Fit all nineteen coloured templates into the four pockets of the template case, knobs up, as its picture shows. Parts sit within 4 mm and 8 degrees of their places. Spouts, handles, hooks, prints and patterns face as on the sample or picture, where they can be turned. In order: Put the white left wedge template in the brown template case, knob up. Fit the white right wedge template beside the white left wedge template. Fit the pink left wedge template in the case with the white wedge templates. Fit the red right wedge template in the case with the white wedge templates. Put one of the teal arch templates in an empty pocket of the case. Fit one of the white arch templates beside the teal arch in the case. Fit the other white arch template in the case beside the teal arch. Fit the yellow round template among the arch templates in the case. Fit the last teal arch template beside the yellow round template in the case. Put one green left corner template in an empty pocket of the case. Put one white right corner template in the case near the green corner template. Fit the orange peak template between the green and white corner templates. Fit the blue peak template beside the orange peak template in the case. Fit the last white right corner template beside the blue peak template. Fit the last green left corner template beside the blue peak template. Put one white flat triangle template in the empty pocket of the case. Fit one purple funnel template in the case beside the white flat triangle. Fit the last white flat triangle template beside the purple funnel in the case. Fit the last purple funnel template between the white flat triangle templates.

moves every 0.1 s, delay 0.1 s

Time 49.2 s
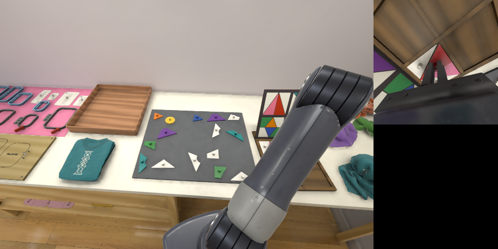C547 R605665363500600500465500406010e565548316

hold
R499501500
R500503500
R500504500
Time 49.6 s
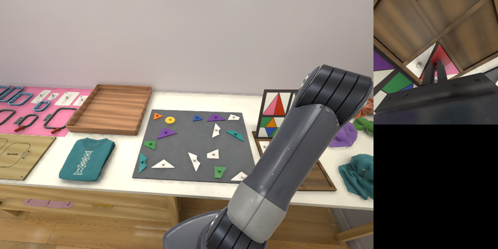C547 R604666363500600500465500406010e565548316

R500503500
R500502500
hold
R499502500
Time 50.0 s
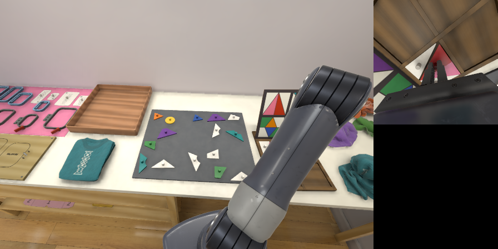C546 R605667363500600500465500406010e566549317

hold
hold
hold
hold
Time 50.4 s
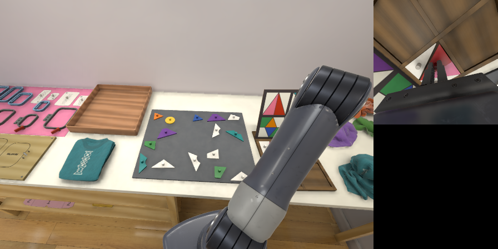C546 R605667363500600500465500406010e566549317

hold
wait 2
R500501499
R500499499
R501498499500499500500
